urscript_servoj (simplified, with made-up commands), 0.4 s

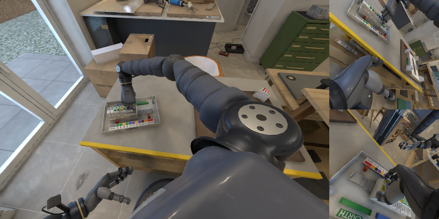R joints 79 25 -104 45 124 -94 -131, 554 -225 70, 0 0 -100, -84 54 0, 30, tips 15 16 124, 14 76 125, 7 45 63, -10 43 56, -22 42 51. L joints -20 19 -13 127 75 -76 35, 236 9 116, -60 -78 -18, -77 49 42, 96, tips 15 12 123, 21 -106 124, 4 -106 125, -13 -107 122, -28 -104 102. Torso joints 672. Base. Head -43 53. Camera 104 -50 636, 44 -41 -79, -68 -73 0
right: servoj([1.3775, 0.4438, -1.8078, 0.7878, 2.1719, -1.6452, -2.2930])
right: rq_move(176)
right: set_thumb([0.015, 0.016, 0.124])
right: set_index([0.014, 0.076, 0.125])
right: set_middle([0.007, 0.045, 0.063])
right: set_ring([-0.010, 0.043, 0.056])
right: set_little([-0.022, 0.042, 0.051])
left: servoj([-0.3427, 0.3354, -0.2264, 2.2227, 1.3142, -1.3337, 0.6117])
left: rq_move(0)
left: set_thumb([0.015, 0.012, 0.123])
left: set_index([0.021, -0.106, 0.124])
left: set_middle([0.004, -0.106, 0.125])
left: set_ring([-0.013, -0.107, 0.122])
left: set_little([-0.028, -0.104, 0.102])
set_torso([0.672])
set_base([0.000, 0.000, 0.0000])
set_head([-0.7480, 0.9191])

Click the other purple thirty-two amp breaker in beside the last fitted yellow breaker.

right: servoj([1.3782, 0.4444, -1.8076, 0.7900, 2.1716, -1.6444, -2.2916])
right: rq_move(154)
right: set_thumb([0.015, 0.011, 0.124])
right: set_index([0.015, 0.084, 0.125])
right: set_middle([0.007, 0.045, 0.070])
right: set_ring([-0.010, 0.041, 0.064])
right: set_little([-0.022, 0.041, 0.056])
left: servoj([-0.3427, 0.3352, -0.2269, 2.2208, 1.3142, -1.3333, 0.6104])
set_base([0.000, 0.000, -0.0006])
set_head([-0.7465, 0.9190])
